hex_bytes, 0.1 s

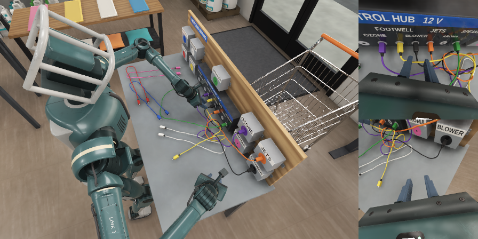R 154 825 278, 32 76 56, 87 0 -50, 32. L 153 889 735, 65 76 6, 10 0 -100, 30. Base. Camera 1824, 0 82 58, 100 -1 0

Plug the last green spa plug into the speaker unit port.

800800800800800800B5B7986CC7B17AB7FD869BA6800800800
